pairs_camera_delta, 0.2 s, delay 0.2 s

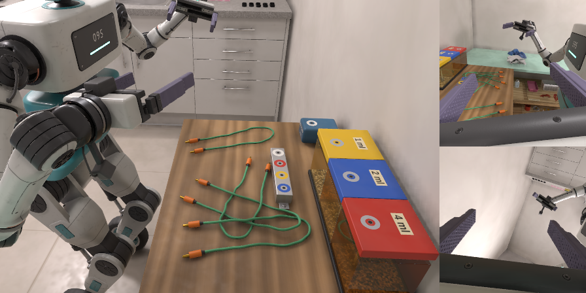R -119 -126 638, 42 -46 78, -90 -9 43, 128. L -92 -399 1073, -4 63 -77, -97 -22 -13, 128. Base. Camera 603, 1 -82 -58

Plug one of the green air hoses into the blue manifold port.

R: position x=+0 y=+0 z=+0 | L: position x=+0 y=+0 z=+0 | base forward=+18 left=+0 turn_left=+2.8
